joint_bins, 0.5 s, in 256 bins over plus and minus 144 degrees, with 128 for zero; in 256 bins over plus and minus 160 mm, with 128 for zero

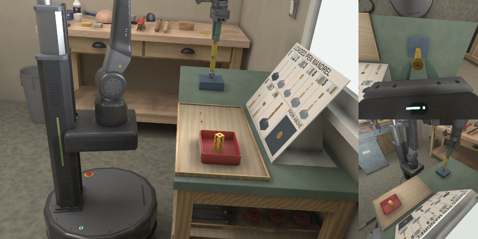R joints -12 17 66 0 97 -167, 507 24 1065, 0 -1 -100, 3 100 -1, 37. Torso joints 289. Camera 109 -1314 1346, 17 88 -44, 98 -16 6

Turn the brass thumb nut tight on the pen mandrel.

128 128 128 128 128 128 48 128
